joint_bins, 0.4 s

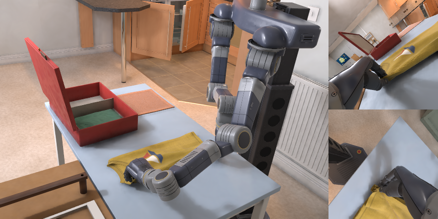R joints -75 37 0 67 0 -103 -36, 195 191 27, 23 -56 -80, -29 74 -61, 0, tips 13 42 125, 22 52 126, 2 53 127, -13 47 121, -28 49 109. L joints 47 48 -31 33 87 -93 -106, 535 324 29, 17 -44 -88, -31 82 -47, 0, tips 15 -37 125, 20 -52 126, 5 -52 125, -13 -47 122, -28 -49 109. Torso joints 584. Base. Camera 654 1175 776, -20 -86 -48, -98 19 6

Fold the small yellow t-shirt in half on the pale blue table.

126 132 128 123 128 129 131 0 128 128 128 128 128 128 128 128 128 128 128 128 128 128 128 133 132 115 124 139 129 125 0 128 128 128 128 128 128 128 128 128 128 128 128 128 128 128 128 128 128 128
